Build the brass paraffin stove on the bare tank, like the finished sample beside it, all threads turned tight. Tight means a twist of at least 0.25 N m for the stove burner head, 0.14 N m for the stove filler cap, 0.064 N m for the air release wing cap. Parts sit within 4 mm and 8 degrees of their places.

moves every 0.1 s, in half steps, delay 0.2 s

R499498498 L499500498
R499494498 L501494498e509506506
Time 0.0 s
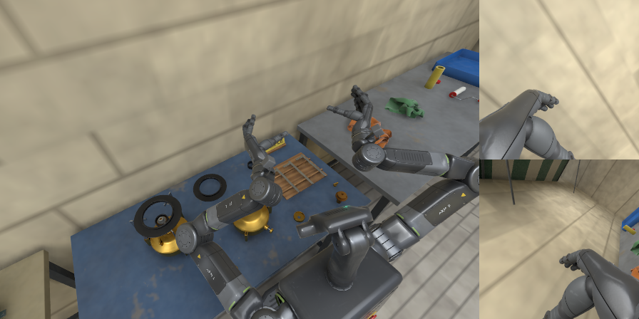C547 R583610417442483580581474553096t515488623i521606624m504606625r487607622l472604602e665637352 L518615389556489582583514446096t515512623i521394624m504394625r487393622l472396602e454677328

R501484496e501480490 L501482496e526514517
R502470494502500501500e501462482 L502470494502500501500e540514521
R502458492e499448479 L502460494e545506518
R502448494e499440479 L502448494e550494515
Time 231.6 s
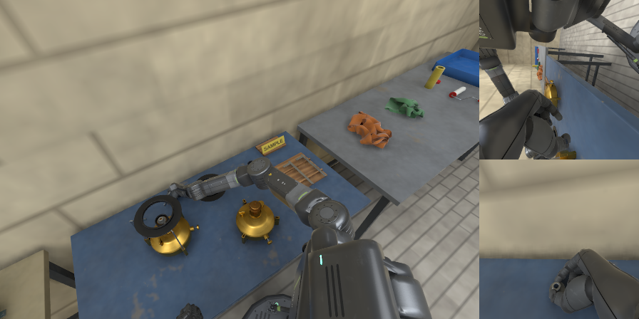C547 R401731398436572473461500592005t516532624i516560626m507544567r490540559l479540554e514667384 L450710280483571569405506470015t515474624i515433625m506457574r490460566l479461560e459677170

R540446509500490500500e545458537
R565448511500484500500e568458543
R587456512500478500500t500509498m500501499r499501499e589452546
R598460504500474502500e594450541
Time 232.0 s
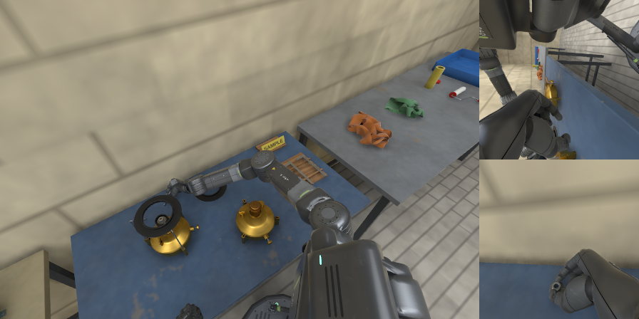C547 R407721399438572470457500590005t516532624i516560626m507544564r491541557l478541552e523658391 L450710280483570569405506470015t515474624i515433625m506457574r490460566l479461560e459677170

R597464486500470500500
R589462463500468500500
R571462437500468500500
R555464418500468500500
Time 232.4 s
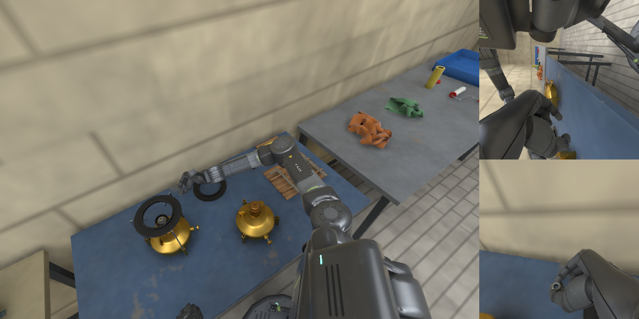C547 R424713399443572461443500582005t515533625i515560626m507545563r490542556l478541551e538650397 L450710280483571569405506470015t515474624i515433625m506457574r490460566l479461560e459677170

R537466407500470500500
R525470407500474500500
R514478425498480500500
R506488450498488498500
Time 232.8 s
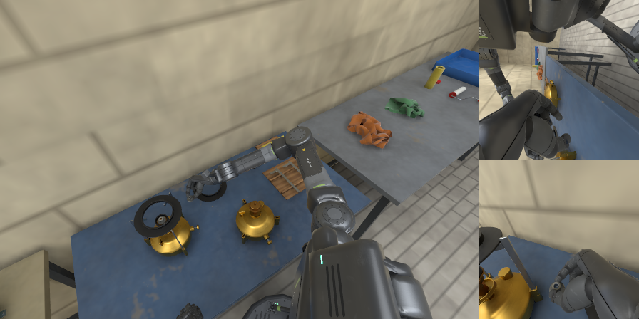C547 R437705381453572449426499567005t515533625i515560626m507545563r490542556l478541551e550643399 L450710280483570569405506470015t515474624i515433625m506457574r490460566l479461560e459677170

R502494473500494500500e496490501
R500498490500496500500e498494500
Re498494500
hold
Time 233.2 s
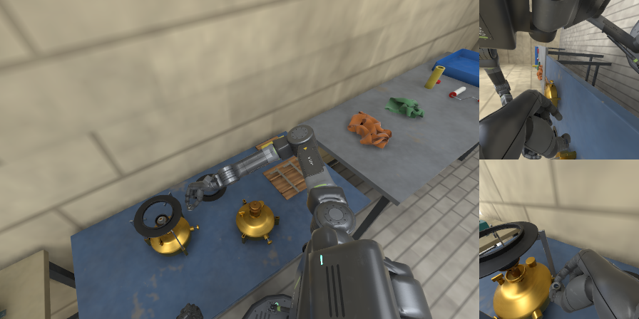C547 R438703372457572445421500561005t515533625i515560626m507545563r490542556l478541551e550642399 L450710280483571569405506470015t515474624i515433625m506457574r490460566l479461560e459677170

hold
hold
hold
B498499497
B494495486
